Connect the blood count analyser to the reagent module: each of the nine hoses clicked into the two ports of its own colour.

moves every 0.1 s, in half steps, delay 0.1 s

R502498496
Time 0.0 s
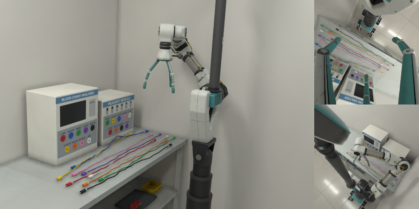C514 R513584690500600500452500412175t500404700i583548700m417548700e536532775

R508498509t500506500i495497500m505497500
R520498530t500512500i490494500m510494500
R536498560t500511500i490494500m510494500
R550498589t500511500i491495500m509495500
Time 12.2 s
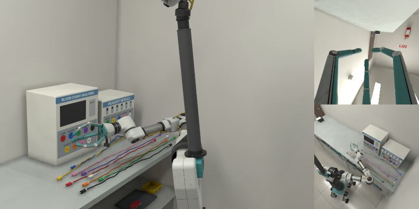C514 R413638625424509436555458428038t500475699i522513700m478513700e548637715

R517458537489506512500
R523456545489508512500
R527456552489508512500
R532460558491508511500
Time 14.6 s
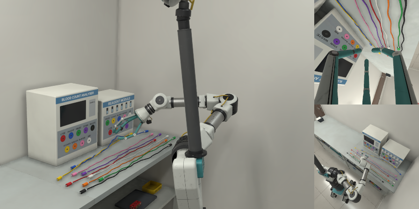C514 R457649684426567494515507401038t500475699i522513700m478513700e600597684

R524504547535516474500e475428466
R518500541532514476500e473438470
R513496534528512481500e474448476
R511494527523510484500e476460482
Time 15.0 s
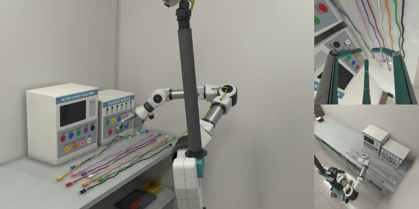C514 R461651692435575511510522403038t500475699i522513700m478513700e597587680

R509492521519508489500e481470486
R507492514513506491500
hold
R502496503503502498500
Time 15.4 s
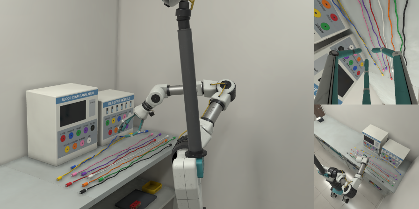C514 R462650697441578522507532405038t500475699i522513700m478513700e593580676

hold
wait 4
R502496496
R503494493
hold
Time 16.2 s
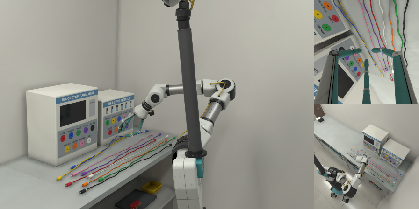C514 R462650697442578522507532406038t500475699i522513700m478513700e593580676

hold
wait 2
R503498498
R508498502503500498500e507512507
R519498511508498497500e516522509
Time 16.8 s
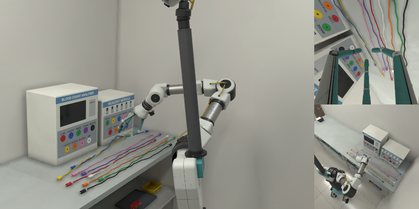C514 R463650697442578523507532406038t500475699i522513700m478513700e593580675

R536500524514498493500e525534512
R553500539519496489500e536546514
R567500554526498485500e543558517
R579500568531500482500e547570519
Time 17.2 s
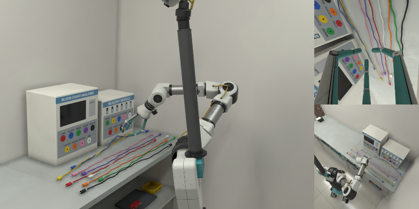C514 R468650701444578527510539408038t500475699i522513700m478513700e597584676

R588500581536502478500e549582523
R596498590539506476500e548592525
R602494598541510475500e543596524
R603490600541514475500e537600526
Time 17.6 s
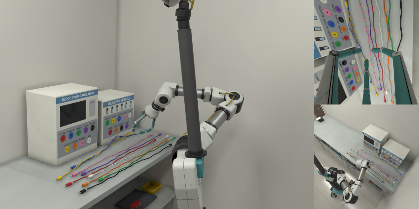C514 R485650718455577545515557419038t500475699i522513700m478513700e607600680

R603484600539518476500e529600526
R599480595538522477500e521598527
R597476587533524481500e512592525
R589476575529526483500e507584524
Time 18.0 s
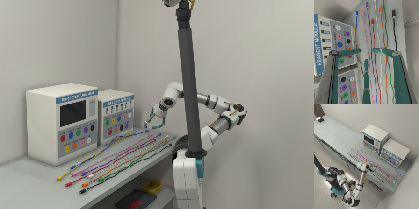C514 R502648735469570564515570431038t500475699i522513700m478513700e611616684

R578476563524526486500e500572522
R566478548521524488500e498560518
R552482535516520492500e497548514
R536486522510514493500e498534511
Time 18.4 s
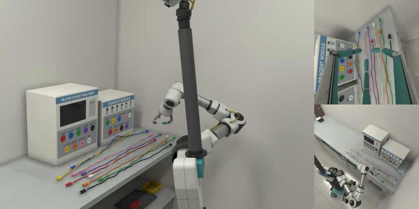C514 R514644745483563576511577438038t500475699i522513700m478513700e611627687

hold
R511494502
hold
hold
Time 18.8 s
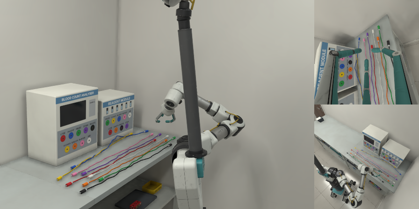C514 R517643747487562577511578439038t500475699i522513700m478513700e611629688

hold
R497498499
R485506510
R468514524503498501500
R444528542
R426538559503496501500
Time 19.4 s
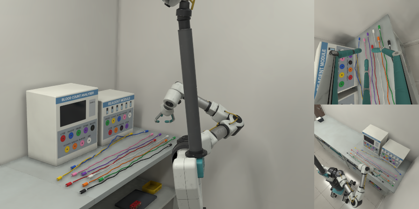C514 R515644749486562577511579439038t500475699i522513700m478513700e609628689

R413546568
R408550574503496501500e431508551
R406550575503496501500e426512552
R406550572504496502500e426514547
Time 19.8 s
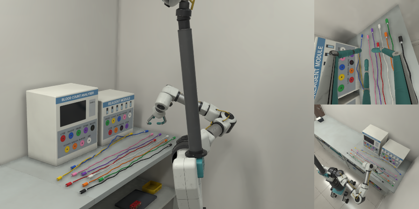C514 R502651760485561578512579440038t500475699i522513700m478513700e600628697

R406550572504496502500e422514545
R408550571504496502500
R406552572503494501500
R408554571503494501500
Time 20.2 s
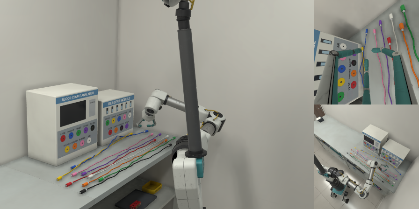C514 R485661774483560578513580441038t500475699i522513700m478513700e584631706

R407554570
R409554566504496502500
R421548555
R439540541503496501500
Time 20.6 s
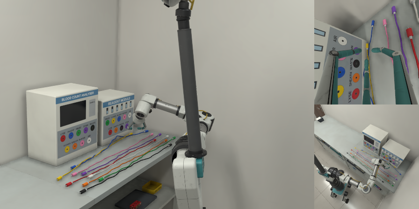C514 R471669784481560578514580442038t500475699i522513700m478513700e573633710

R462526526
R477514513
hold
hold
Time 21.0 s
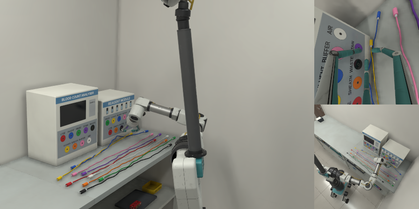C514 R463675790480559578515581443038t500475699i522513700m478513700e565635712

R501496497501500502500
hold
hold
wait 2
R489512488500502500500t500505500i495497500m505497500
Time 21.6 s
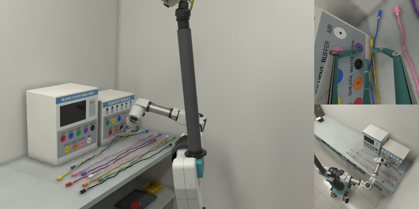C514 R462675790480558579514581444038t500475699i522513700m478513700e565635712

R478526481499504498500
R473534485t500505500i495497500m505497500
R477532494t500505500i495498500m505498500
R485526503t500501500i497499499m503499499
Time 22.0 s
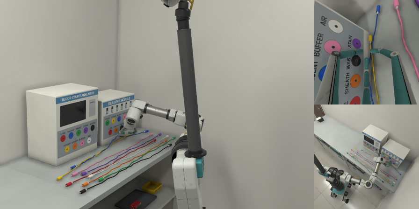C514 R459680789481559579514581443025t500481699i517509700m483509700e562637713

R489522505t500506498i492495497m508495497
R491520504t500501500i498499500m502499500
R494518502t500504499i495497499m505497499
R496518498t500499501i503502501m497502501
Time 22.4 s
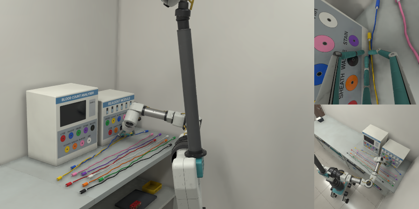C514 R457684790482559579514581443014t500485699i511506699m489506699e559638714

R499518498
R501516497
R499516498
R499512498t500499501m498501502
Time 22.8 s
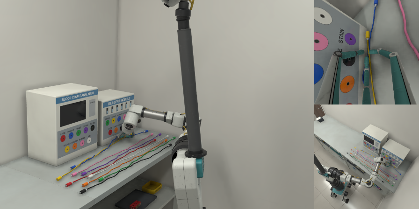C514 R457687790482559579514581443017t500485699i513508699m488507699e558638714

R501510497
R503506498500500500500m497502502
R508504497500502500500m497503500
R513502494500514500500
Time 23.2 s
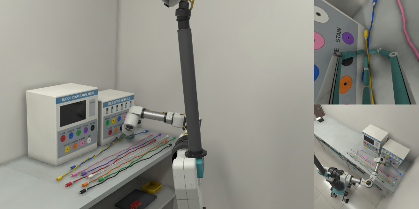C514 R457688789481559579514581443017t500484700i513508699m487505699e559638714

R519500489500528500500m497505501
R521498488500538500500m499506501
R521498488500542500500
R519498492500536500500m501506501
